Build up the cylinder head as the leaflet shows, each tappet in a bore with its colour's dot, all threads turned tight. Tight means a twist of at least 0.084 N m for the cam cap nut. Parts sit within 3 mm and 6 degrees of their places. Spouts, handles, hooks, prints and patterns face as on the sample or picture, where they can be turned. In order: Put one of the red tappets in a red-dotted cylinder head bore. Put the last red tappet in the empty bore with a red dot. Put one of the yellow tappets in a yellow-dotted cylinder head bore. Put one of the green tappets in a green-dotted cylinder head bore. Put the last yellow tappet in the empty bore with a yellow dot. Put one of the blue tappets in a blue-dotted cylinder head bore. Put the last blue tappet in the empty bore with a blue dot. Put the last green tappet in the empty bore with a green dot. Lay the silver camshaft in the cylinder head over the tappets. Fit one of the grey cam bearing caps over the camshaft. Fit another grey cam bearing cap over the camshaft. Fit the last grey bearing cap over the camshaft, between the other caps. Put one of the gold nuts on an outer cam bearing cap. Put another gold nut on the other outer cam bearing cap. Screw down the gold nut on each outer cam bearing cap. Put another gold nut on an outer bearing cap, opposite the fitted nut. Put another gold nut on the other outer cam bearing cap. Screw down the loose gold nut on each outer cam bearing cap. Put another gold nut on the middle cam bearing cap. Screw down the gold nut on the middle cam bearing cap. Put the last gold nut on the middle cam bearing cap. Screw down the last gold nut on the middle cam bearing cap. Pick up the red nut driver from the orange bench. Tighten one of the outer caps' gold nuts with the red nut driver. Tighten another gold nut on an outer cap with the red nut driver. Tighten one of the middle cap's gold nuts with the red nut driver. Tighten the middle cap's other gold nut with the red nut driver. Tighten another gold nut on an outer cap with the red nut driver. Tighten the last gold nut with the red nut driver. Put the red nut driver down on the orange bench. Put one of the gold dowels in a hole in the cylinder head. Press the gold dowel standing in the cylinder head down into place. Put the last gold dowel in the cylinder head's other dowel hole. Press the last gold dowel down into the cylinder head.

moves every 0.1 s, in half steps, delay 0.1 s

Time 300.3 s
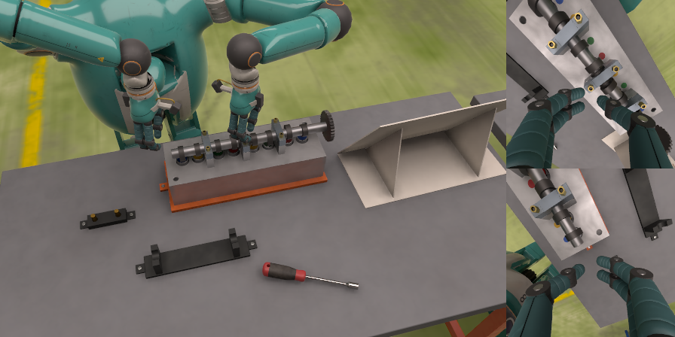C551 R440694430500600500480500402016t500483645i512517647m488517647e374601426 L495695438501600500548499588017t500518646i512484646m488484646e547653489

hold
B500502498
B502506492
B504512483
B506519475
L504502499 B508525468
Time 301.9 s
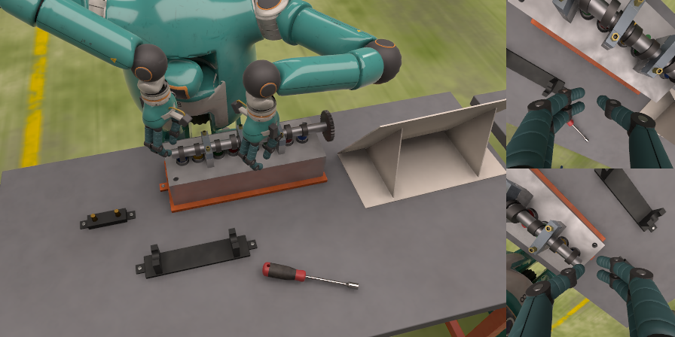C551 R449694426500600500450500413016t500483645i512517647m488517647e385601443 L504695415501600500573499568017t500518646i512484646m488484646e569653447

hold
hold
hold
hold
hold
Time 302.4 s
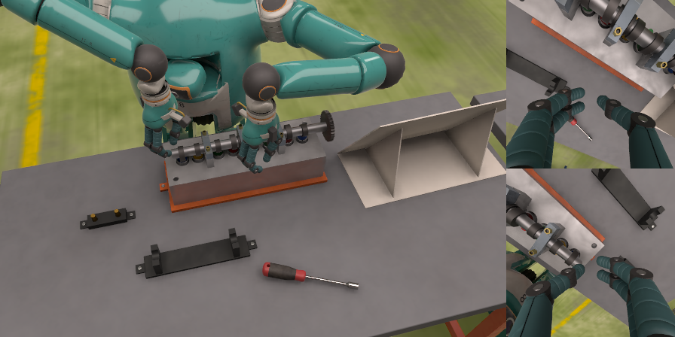C551 R449694426500600500449500414016t500483645i512517647m488517647e385601443 L504695415501600500574499567017t500518646i512484646m488484646e569653446

hold
hold
L500500500500498500500t500501500i500499501m500498501
L502502496500492500500t500509500i500490501m500490501
L504506492500482500500t500515500i500485500m500484500
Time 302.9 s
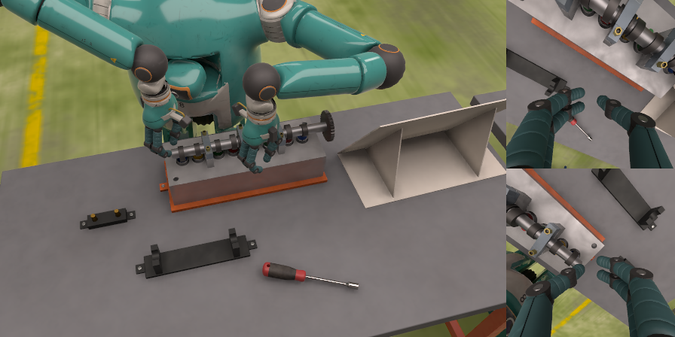C551 R449694426500600500449500414016t500483645i512517647m488517647e385601443 L504695414501600500574499568019t500519646i512483647m488483647e569653446

L506510484500466500500
L509514477500448500500
L512518472500434500500
L515520468500426500500
L514520467499424498500i500499500
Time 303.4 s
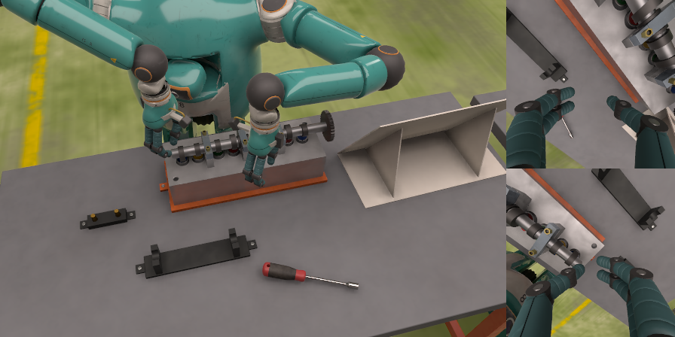C551 R449694426500600500449500414016t500483645i512517647m488517647e385601443 L506699409501600500537499593047t500533646i512469647m488468646e569655445

L514520467499422498500
L515520465500422500500
L515520465498424501500
L514520467497424499500
L514522467499422498500
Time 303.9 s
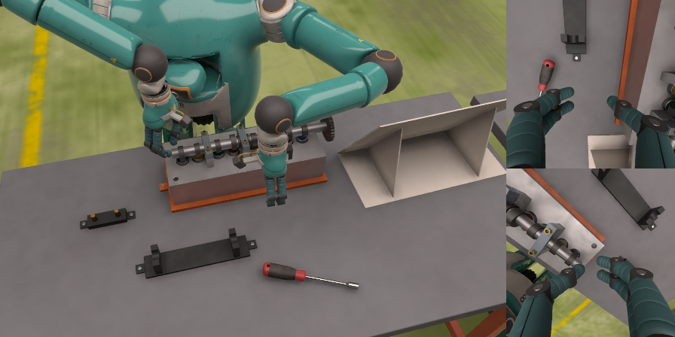C551 R449694426500600500449500414016t500483645i512517647m488517647e385601443 L510704399501600500467500594048t500533646i512468647m488468646e568657444

L514522467500422500500
L515520465500422500500e494502495
L516520467500422500500
L514520467500422500500
L514520467499422498500
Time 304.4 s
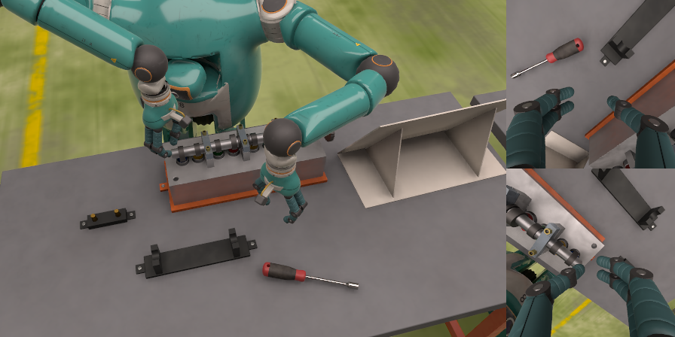C551 R449694426500600500449500414016t500483645i512517647m488517647e385601443 L514710390500600501412500547048t500533646i512468647m488468646e566659442

L514520467499422498500
L516522467497422499500
L514522467498424501500
L514520467500422500500
L515520465500422500500
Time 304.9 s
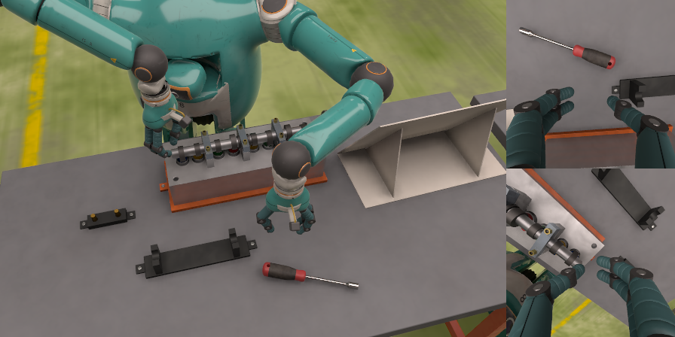C551 R449694426500600500449500414016t500483645i512517647m488517647e385601443 L518716381500600500403500476048t500533646i512468647m488468646e562662440

L514520467499424498500
L514520467499422498500
L514520467500422500500
L516522467500424500500
L513524469499432498500
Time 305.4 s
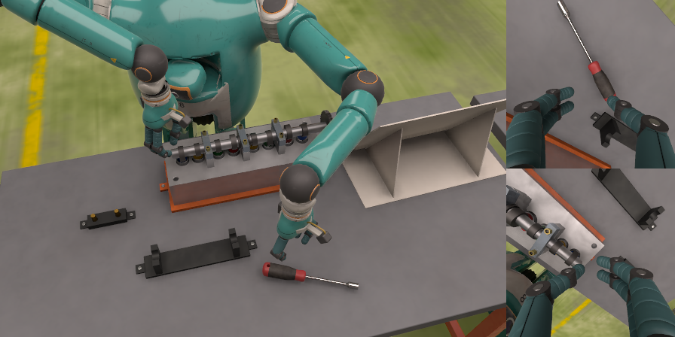C551 R449694426500600500449500414016t500483645i512517647m488517647e385601443 L522721372500600501444501417048t500533646i512468647m488468646e557665436

L509526474499442498500
L508526483498460501500
L506522491498476501500
L502514496
hold
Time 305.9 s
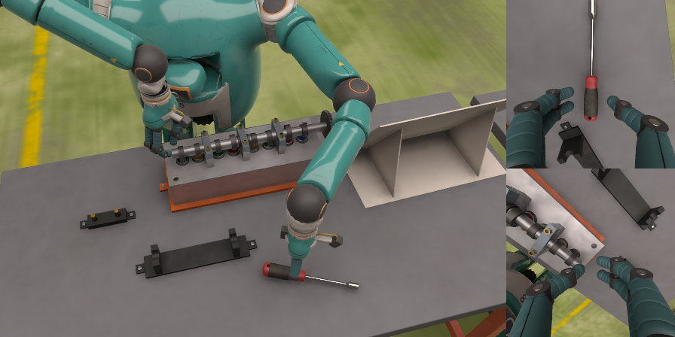C551 R449694426500600500449500414016t500483645i512517647m488517647e385601443 L524727367500600500480500402048t500533646i512468647m488468646e554668435

L500502500500500500500
hold
hold
L500506500
L499512498
L499522498499498498500
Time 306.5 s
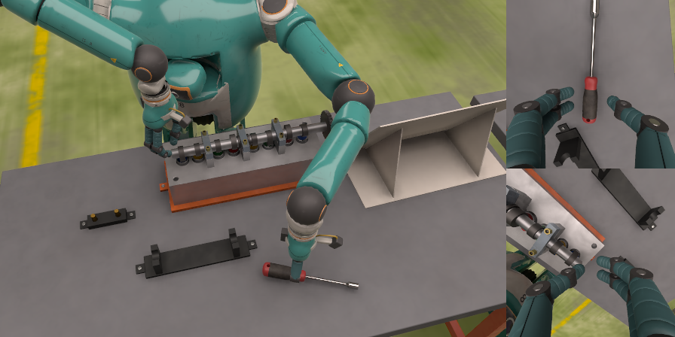C551 R449694426500600500449500414016t500483645i512517647m488517647e385601443 L524729367500600500481500402048t500533646i512468647m488468646e554669435

L501530497
L501534497
L499534498
L500532500
L501528502
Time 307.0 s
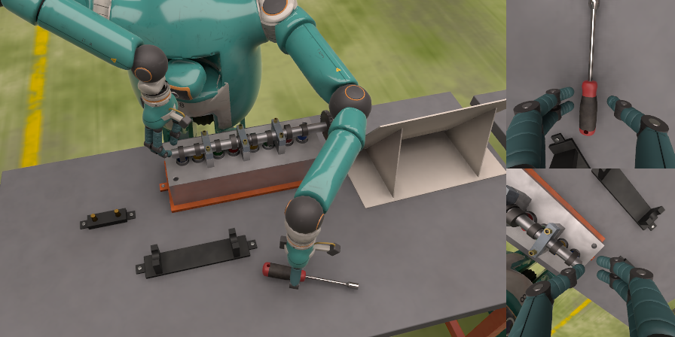C551 R449694426500600500449500414016t500483645i512517647m488517647e385601443 L524737366501600500482500402048t500533646i512468647m488468646e553673435

L500518500
L500512500
hold
hold
hold
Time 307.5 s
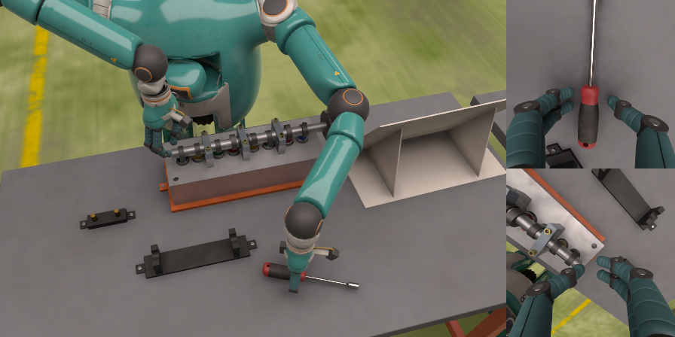C551 R449694426500600500449500414016t500483645i512517647m488517647e385601443 L524741366501600499481500402048t500533646i512468647m488468646e552674435

R496500501500492500500 Lt500491500i500508500m500508500
R490500500500482500500 Lt500488500i500512500m500512500
R482500498500466500500 Lt500487500i500512500m500512500
R473500496500452500500 Lt500489500i500512500m500512500
R466500496500438500500 Lt500494500i500505500m500505500
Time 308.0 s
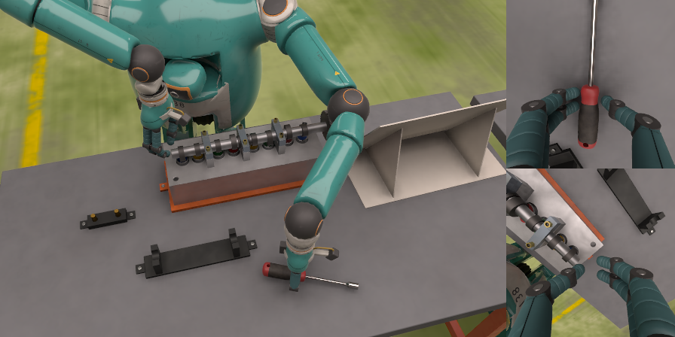C551 R446694425500600500466500406016t500483645i512517647m488517647e380603442 L524741366501600499481500402024t500521646i512479647m488479647e552674435

R463500496500430500500e453520498 Lt500498499i500501499m500501499
R461500495500426500500e455518502 Lt500491496i500505498m500505498
R461498495498424501500 Lt500484493i500511496m500511496
R461498495499426503500 Lt500480491i500515495m500515495
R461500495501426502500 Li500515494
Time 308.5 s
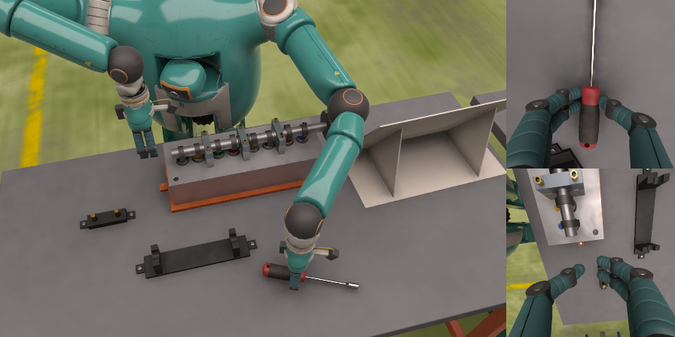C551 R436693424500600500531500405016t500483645i512517647m488517647e367609442 L524741366501600499481500402020t500518645i512481647m488480647e552674435

R461500495500424500500e457522508 Lm500516494
R460500498500424500500e460516513
R460500498501426502500 L500496500
R461500495500426500500 L500490500
R461500495500426500500 L500480500
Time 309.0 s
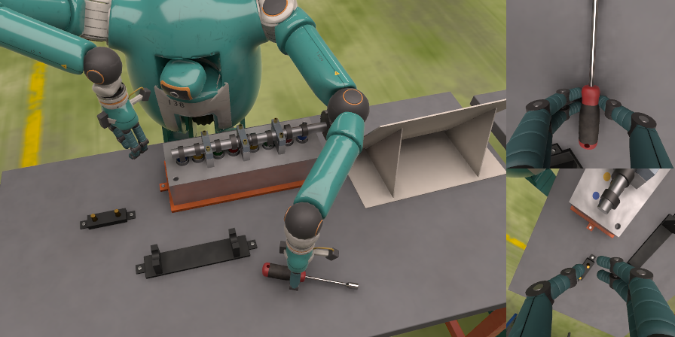C551 R426693423500600500585500447016t500483645i512517647m488517647e355615445 L524740366501600499482500402020t500518645i512482646m488481646e553674435

R462500497500426500500 L500472500
R466500496498432501500e471514515 L500456500
R471500496498442501500e477508516 L500444500
R479500497501458502500 L500440500502500499500
R487500499501476502500 L499444498
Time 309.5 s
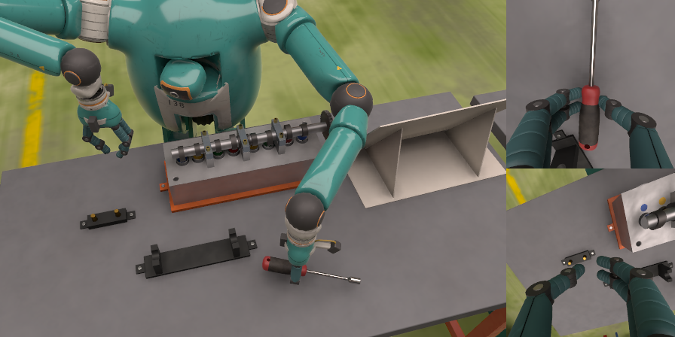C551 R416693422500600500600500505016t500483645i512517647m488517647e347619449 L524730366501600499482499402020t500518645i512482646m488481646e553668435

R493502500500488500500 L499460498
R498500501 L500472500
hold
hold
L502500499
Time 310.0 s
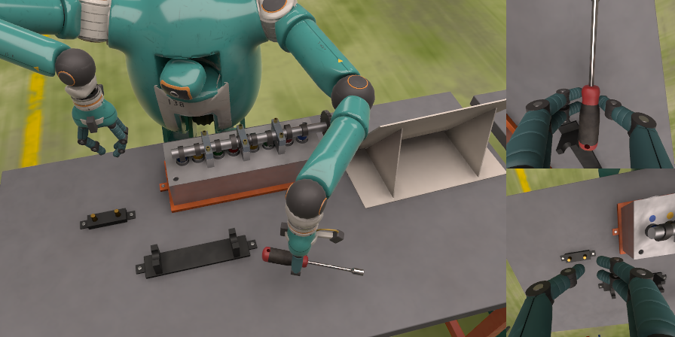C551 R415693422500600500599500514016t500483645i512517647m488517647e347620449 L524722366501600500481500402020t500518645i512482646m488481646e553665434

hold
R500498500t500495500i500504500m500504500 L498498501
R506492498501494497500t500487500i500513500m500513500 L495492506499500503500
R512482497500484493500t500485500i500515500m500515500 L487484513499498506500
R523468494499470484500 L474470525499496513500
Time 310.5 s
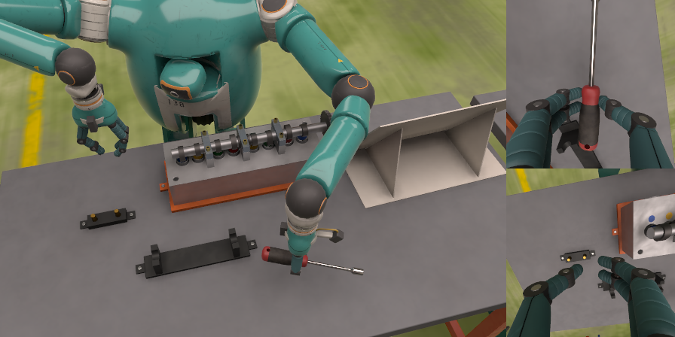C551 R416692422502600500599498517032t500475645i512524647m488524647e347620450 L523720367500600500482500402020t500518645i512482646m488481646e555664435

R533452492499456477500 L462456536500494517500
R544438490494444470500 L452442547500494522500
R550432488492438467500e495502503 L446436552500492524500
R553428488486436466500e493500505 L443434555499492527500
R553428488481436465500e497504499 L443434555502492528500
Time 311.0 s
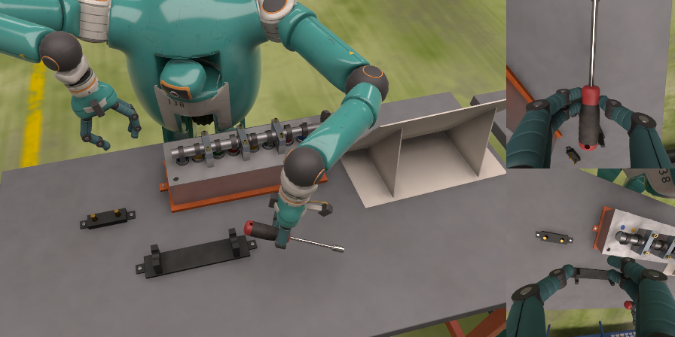C551 R427677419526597502577478560048t500467645i512532647m488532647e345621451 L511707378481598498488496401020t500518645i512482646m488481646e564661441

R551428487477438463500e498512494 L442434554502492528500
R551428487474440462500e502510492 L441432552502492528500
R551430487470442463500 L442434554502494528500
R551432487466444465500 L443436555504494527500
R547436487466450468500 L443434555504494527500
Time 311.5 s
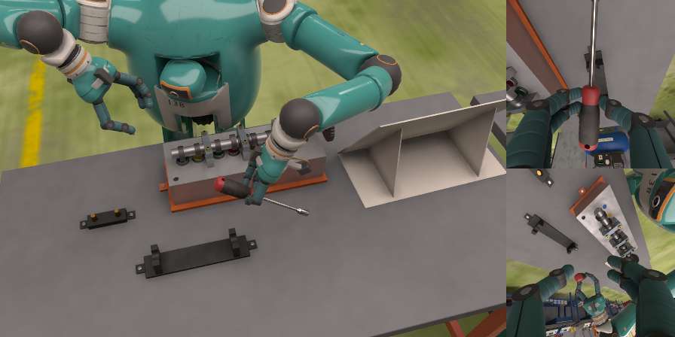C551 R442657415556583503524480595048t500467645i512532647m488532647e345624448 L495689393457590497496495400020t500518645i512482646m488481646e570659446

R541446489468460471500 L442434554504494527500
R527462494478472479500 L444434553504494527500
R517478496487484487500 L444434553504494527500
R509490499494494495500 L448442548502494525500
L458452541502496521500
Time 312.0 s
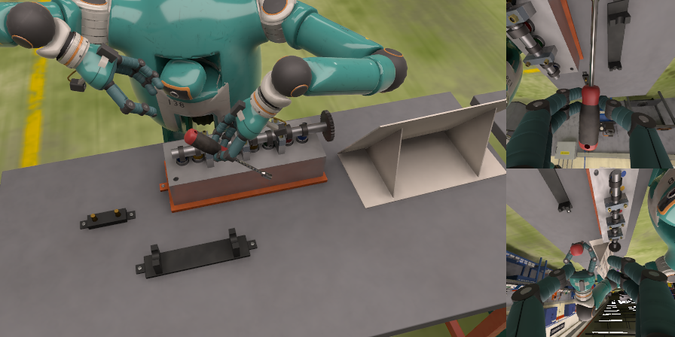C551 R451646413570571504494500600048t500467645i512532647m488532647e347626445 L479671408437578496504498400020t500518645i512482646m488481646e572657448

L470466530503498515500
R500500500500500500500 L481478518501498509500
L492490506
L498496501501500502500
hold
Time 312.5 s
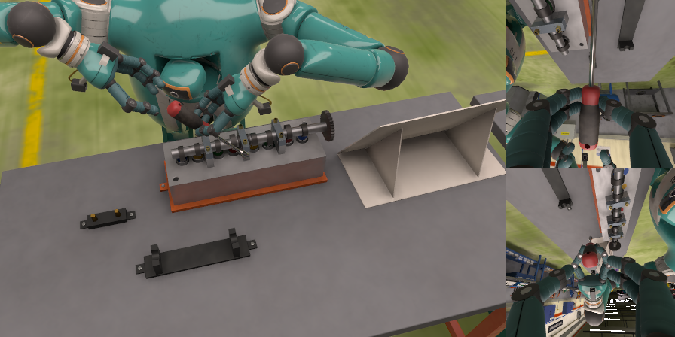C551 R451645413570571504494500600048t500467645i512532647m488532647e347626445 L473664414430571495506499400020t500518645i512482646m488481646e572656448

hold
B500500501
B498504507
B495512517
R504500502 B492521528
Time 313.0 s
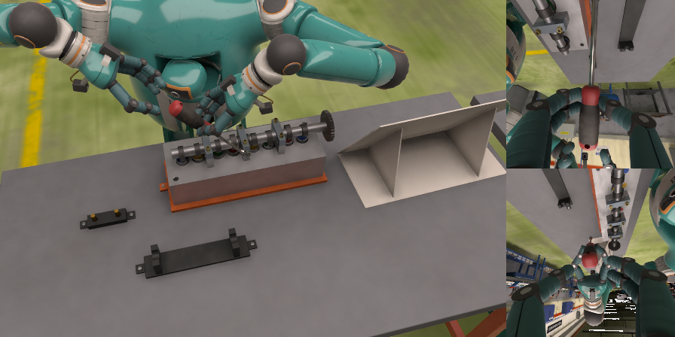C551 R454646414570571506492500600048t500467645i512532647m488532647e351626443 L476664415430571494508500400020t500518645i512482646m488481646e576657452

B490527536
B488529540
B488528539
B490524534
B493518525
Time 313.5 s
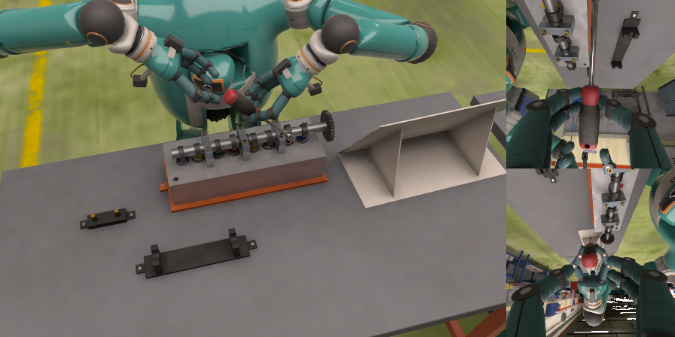C551 R483645423568571515478500598048t500467645i512532647m488532647e375626437 L504664426431571484522500402020t500518645i512482646m488481646e597657476

B497509513
hold
hold
hold
hold
